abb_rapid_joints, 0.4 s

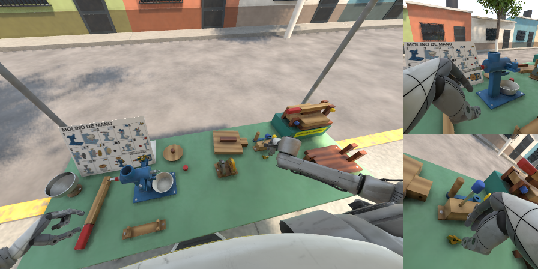R joints 0 67 -37 109 13 -59 87, 498 -515 71, 0 0 -100, 83 -55 0, 22, tips 15 32 134, 25 70 136, 7 70 135, -11 44 71. L joints -41 44 25 120 116 -51 -34, 305 422 162, 17 -67 -72, -93 13 -34, 20, tips 14 -25 134, 17 -76 135, 7 -47 80, -10 -43 71. Torso joints 822. Base. Head -12 49. Camera 128 -16 758, 64 -13 -75, -20 -98 0
T_ROB_R: MoveAbsJ [0.2,66.7,-36.5,108.8,12.6,-58.9,87.0], vmax, fine, tool0;
T_ROB_R: g_MoveTo 21.9;
T_ROB_R: Set_thumb [15.4,31.6,134.3];
T_ROB_R: Set_index [25.3,69.9,135.6];
T_ROB_R: Set_middle [6.8,69.6,135.1];
T_ROB_R: Set_ring [-10.7,43.5,71.2];
T_ROB_L: MoveAbsJ [-41.3,43.9,24.8,119.5,116.5,-51.1,-33.8], vmax, fine, tool0;
T_ROB_L: g_MoveTo 19.7;
T_ROB_L: Set_thumb [14.4,-25.3,133.9];
T_ROB_L: Set_index [16.6,-75.7,135.2];
T_ROB_L: Set_middle [7.1,-46.7,79.6];
T_ROB_L: Set_ring [-10.5,-43.4,71.0];
Set_torso [821.8];
Set_base [0.0,0.0,0.0];
Set_head [-11.5,48.8];

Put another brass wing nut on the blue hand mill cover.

T_ROB_R: MoveAbsJ [0.1,66.1,-38.9,105.5,11.2,-50.0,80.7], vmax, fine, tool0;
T_ROB_R: g_MoveTo 22.1;
T_ROB_R: Set_thumb [15.0,31.4,134.3];
T_ROB_R: Set_index [25.1,69.8,134.9];
T_ROB_R: Set_middle [6.8,69.8,135.2];
T_ROB_R: Set_ring [-10.7,43.8,71.0];
T_ROB_L: g_MoveTo 19.9;
T_ROB_L: Set_index [16.5,-75.3,135.2];
T_ROB_L: Set_middle [7.1,-46.6,79.6];
T_ROB_L: Set_ring [-10.5,-43.5,70.7];
